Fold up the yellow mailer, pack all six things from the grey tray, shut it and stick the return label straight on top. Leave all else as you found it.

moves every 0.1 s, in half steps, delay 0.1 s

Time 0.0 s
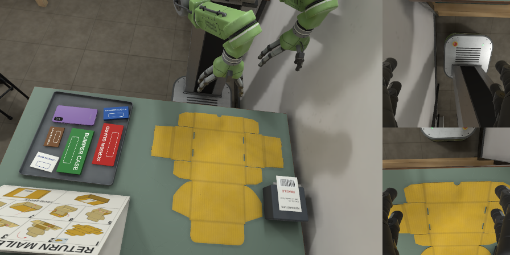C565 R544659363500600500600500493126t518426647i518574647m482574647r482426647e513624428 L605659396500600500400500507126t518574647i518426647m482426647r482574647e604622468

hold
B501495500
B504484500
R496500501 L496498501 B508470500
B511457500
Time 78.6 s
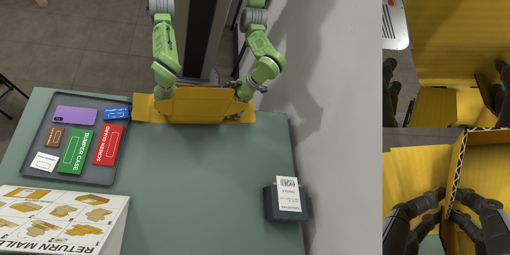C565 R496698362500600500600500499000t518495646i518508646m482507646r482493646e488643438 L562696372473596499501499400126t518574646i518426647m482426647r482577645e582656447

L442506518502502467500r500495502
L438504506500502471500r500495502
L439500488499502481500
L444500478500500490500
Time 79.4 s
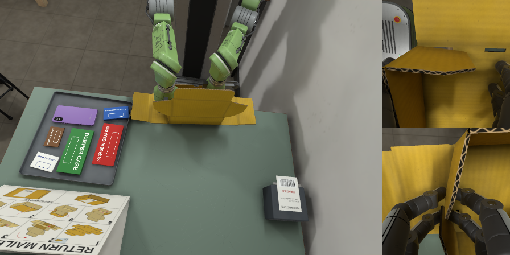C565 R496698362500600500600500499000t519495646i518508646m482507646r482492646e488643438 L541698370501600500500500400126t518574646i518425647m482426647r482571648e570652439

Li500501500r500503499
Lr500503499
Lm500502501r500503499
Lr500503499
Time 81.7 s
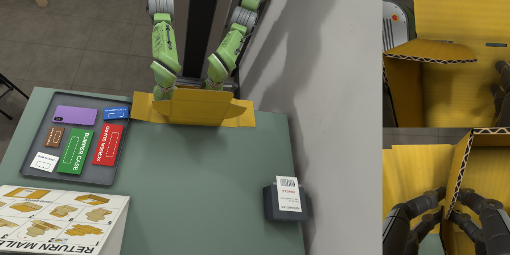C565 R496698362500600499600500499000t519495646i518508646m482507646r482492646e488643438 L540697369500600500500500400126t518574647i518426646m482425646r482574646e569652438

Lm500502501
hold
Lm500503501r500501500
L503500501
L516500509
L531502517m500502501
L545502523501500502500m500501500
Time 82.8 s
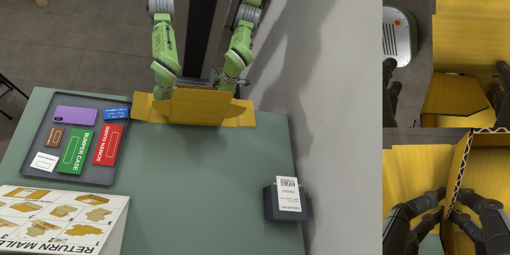C565 R496698362500600499600500499000t519495646i518508646m482507646r482492646e488643438 L554697375496600498500498400126t518574647i518426646m482426647r482575646e576654446

L557488502494500502500r500499500
L536492502494500499500
hold
hold
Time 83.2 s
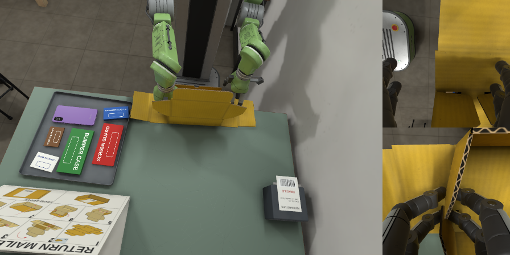C565 R496698362500600499600500499000t519495646i518508646m482507646r482492646e488643438 L564695375495600494500494400126t518574647i518426646m482426646r482574647e580655451

hold
hold
L520494501496500498500t500494500i500506500m500506500r500494500
L540488502492498496500t500489500i500512500m500512500r500489500
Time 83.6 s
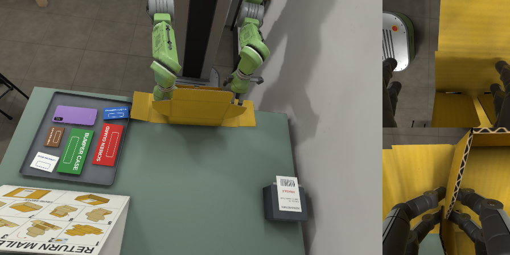C565 R496698362500600499600500499000t519495646i518508646m482507646r482492646e488643438 L564695375495600494500494400126t518573647i518426647m482426646r482574647e580654451

L550482502488496493500t500489500i500512500m500512500r500488500
L552480501486494493500t500491500i500511500m500512500r500489500
L548478499483490492500t500494500i500511500m500512500r500489500
L543478495480486492500t500495500i500511500m500512500r500489500
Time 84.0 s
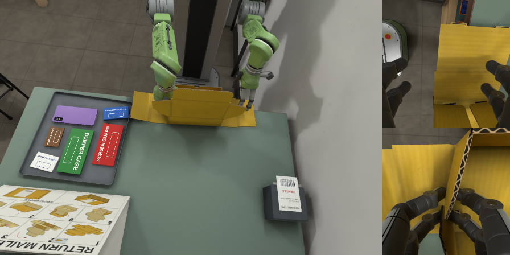C565 R496698362500600499600500499000t519495646i518508646m482507646r482492646e488643438 L575691375500599485503485401102t518559647i518442647m482442647r482559647e582655456

L540478492477480494500t500495500i500511500m500512500r500489500
L536480492474478494500t500493500i500511500m500512500r500489500
L533484499474476494500t500492500i500512500m500512500r500488500
L529490507474478494500t500491500i500510500m500505500r500489500
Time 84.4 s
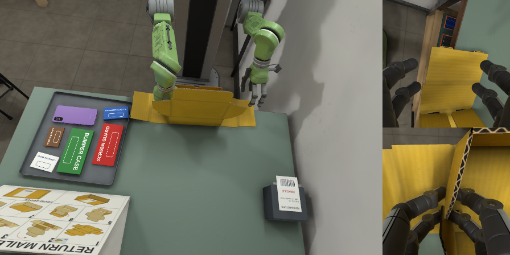C565 R496698362500600499600500499000t519495646i518508646m482507646r482492646e488643438 L584686373507594468516467407080t518552647i518456647m482457647r482545647e583658462

L524500518478482496500t500491500i500505500m500505500r500495500
L515510526481486496500t500491500i500503500r500497500
L510516529486490497500t500492500
L506520530489492498500t500493499i500514498m500514498r500485498
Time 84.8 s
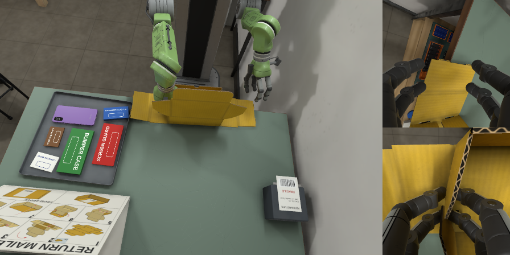C565 R496698362500600499600500499000t519495646i518508646m482507646r482492646e488643438 L589687377515588455526452416061t518540647i518463647m482463647r482537647e583662474

L505524528492494498500t500498500i500501500m500501500r500499500
L503526522492496498500t500499500m500497500
L500526514
L500528507497498499500
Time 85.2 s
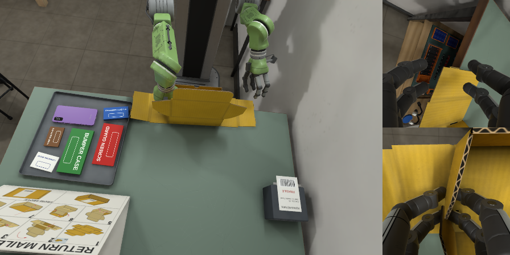C565 R496698362500600499600500499000t519495646i518508646m482507646r482492646e488643438 L590691382518585450529447420054t518536647i518466647m482466646r482534647e584664485

L498528501
L498526497
L498526497
L499526498
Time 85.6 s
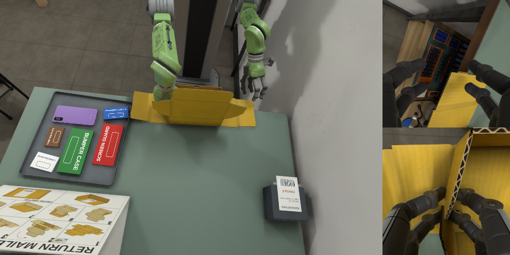C565 R496698362500600499600500499000t519495646i518508646m482507646r482492646e488643438 L590697383518584449529446421055t518536647i518465647m482464646r482536647e584665488

L499516498
hold
hold
hold
R506516508
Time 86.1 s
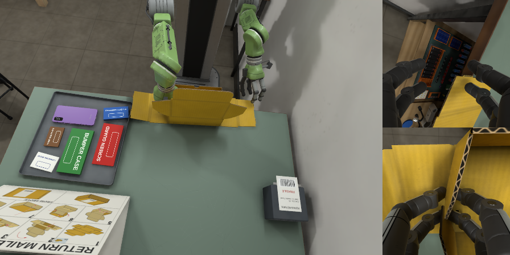C565 R496698362500600499600500499000t519495646i518508646m482507646r482492646e488643438 L590700382518584449529446421055t518536647i518465647m482464646r482536647e584665489

R513514508502502499500
R522512507
R526512506
R527512508
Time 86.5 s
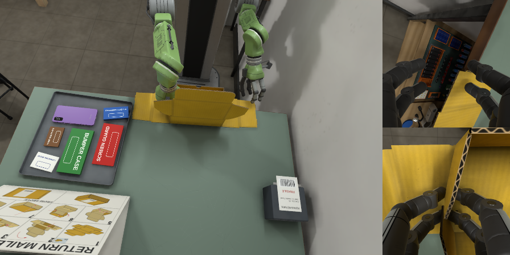C565 R498698362500600500600500498000t518494646i518508646m482507646r482492646e489643438 L590700382518584449529446421055t518536647i518465647m482464646r482536647e584665488

R526514506
R523516506
R518520505
R512520504
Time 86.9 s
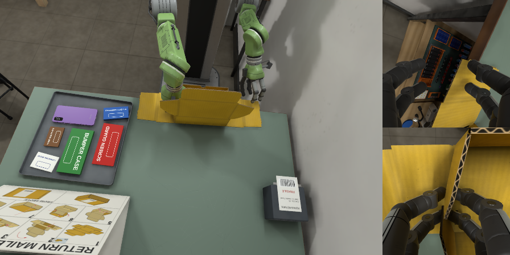C565 R503698362500600500600500498000t518494646i518508646m482507646r482492646e491643438 L590700382518584449529446421055t518536647i518465647m482464646r482536647e584665488

hold
R506520505
hold
R503520505 L499498498
R495518506 L500482493505504504500
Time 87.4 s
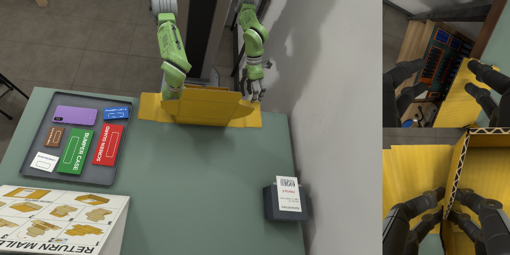C565 R504698362500600500600500498000t518494646i518508646m482506646r482492646e491643438 L590700382518584449529446421055t518536647i518465647m482464646r482536647e584665489

R485516506 L502466484512506507500
R476516507 L498460475516508509500
R470514506 L492466467517510508500
R477514506 L483478451522512507500
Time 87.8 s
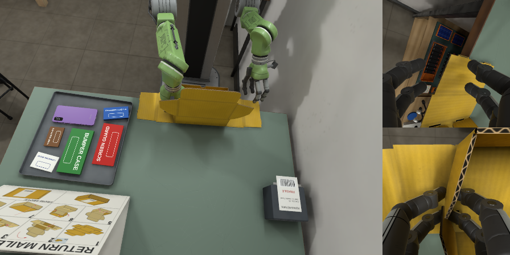C565 R501698363501600500600499498000t519495646i518509646m482507646r482493646e490643438 L590694379511589456528454416055t518536647i518464647m482464646r482536647e583664481

L475490435526514506500
L474496426526514506500
R493514505 L474500426526512506500
L475502432523512506500
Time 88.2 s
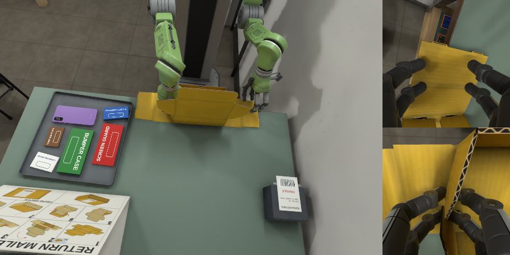C565 R500698363501600500600499498000t519495646i518509646m482507646r482493646e489643439 L585692363502597475520475405055t518536647i518464647m482464646r482536647e583659451

L478506440519512504500
L484516455514510503500
L489522473507506500500
L495526489502504499500
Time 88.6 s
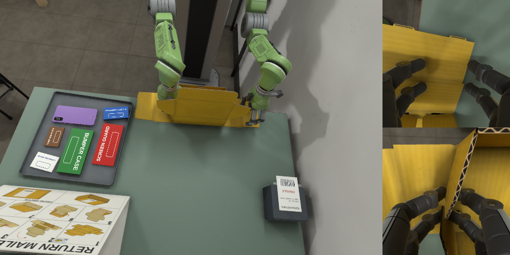C565 R500698363501600500600499498000t519495646i518509646m482507646r482493646e489643439 L582695354499599486514486402055t518536647i518464647m482464646r482536647e583654437

L496524498
L498516501
hold
Li500499501
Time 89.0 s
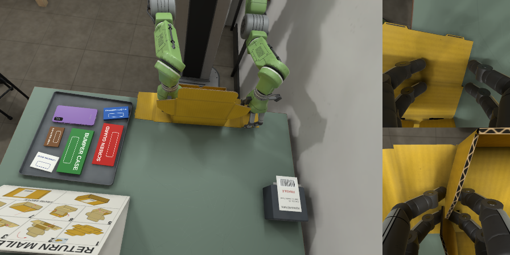C565 R500698363501600500600499498000t519495646i518509646m482507646r482493646e489643439 L581697353500599486513486402055t518536647i518465646m482464646r482536647e582655435

hold
R493512505 Lm500500501
R493504505501502502500 Li500499502
R496498505
